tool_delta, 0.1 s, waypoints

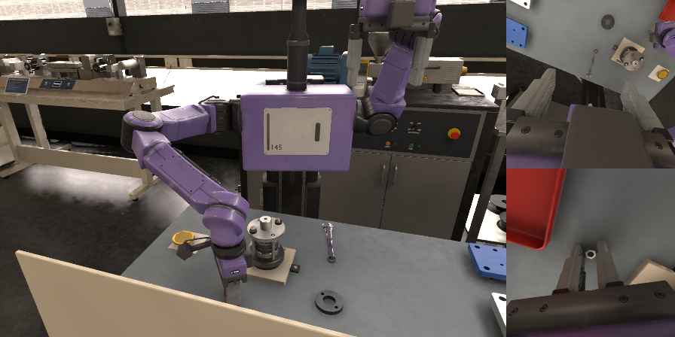R -59 542 528, 0 100 0, -30 0 95, 20. L 218 92 560, 0 100 0, -100 0 7, 94. Base. Camera 557, -1 41 91, 100 2 0

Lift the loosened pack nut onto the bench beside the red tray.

R500500499499500498501 L500501500 B500500500
